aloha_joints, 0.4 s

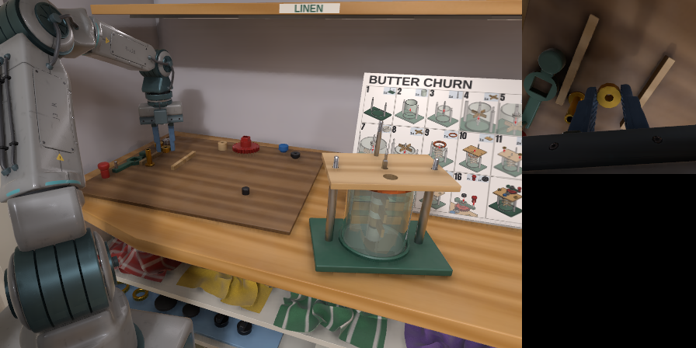R joints -41 35 -46 86 25 70 -32, 598 103 52, 0 -1 -100, 40 -92 1, 26. Torso joints 394. Base. Camera -259 -333 390, 89 17 -42, 19 -98 0
[-0.715, 0.608, -0.795, 1.494, 0.440, 1.225, -0.550, 0.24, 0.394, 0.000, 0.000, 0.000]

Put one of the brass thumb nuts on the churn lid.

[-0.711, 0.592, -0.795, 1.513, 0.430, 1.219, -0.572, 0.00, 0.394, 0.000, 0.000, 0.000]
